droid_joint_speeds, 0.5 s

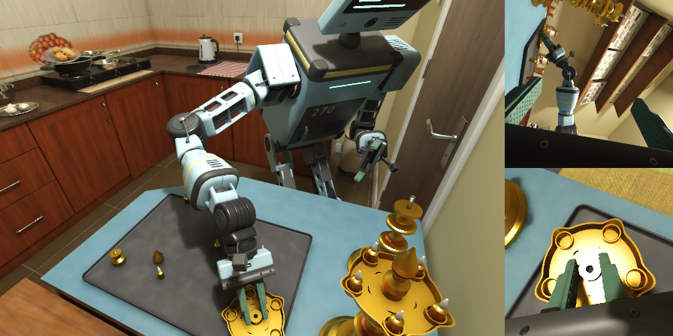R joints 73 71 -55 87 -118 42 25, 606 -532 27, 64 -4 -77, -8 -100 -1, 26. L joints 9 10 -32 130 -102 24 -154, 348 -37 121, 53 -82 21, 2 26 96, 110. Torso joints 380. Base. Camera 858 -633 578, -77 31 -56, 38 93 -1

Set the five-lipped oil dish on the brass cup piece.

[0.18, 0.13, 0.14, 0.28, 0.08, 0.37, 0.06, 1.00, 0.00, 0.00, 0.00, 0.00, 0.00, 0.00, 0.00, 0.00, 0.000, 0.000, 0.000, 0.000]
